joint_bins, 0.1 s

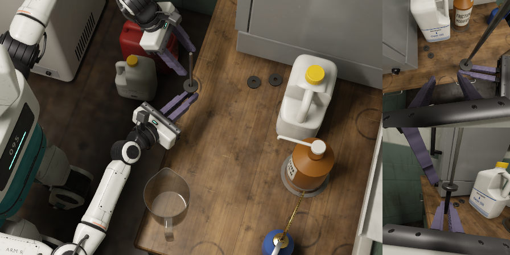R joints 73 -3 -88 84 -156 26 -128, 483 321 129, 39 88 -26, 92 -40 0, 11. L joints -22 99 46 119 -87 83 -146, 449 387 201, 47 -1 -88, -2 -100 1, 64. Torso joints 363. Camera 716 -372 1702, -12 36 -93, 95 30 -1

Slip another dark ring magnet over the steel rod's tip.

128 128 128 128 128 128 128 1 127 119 124 124 118 127 125 128 128
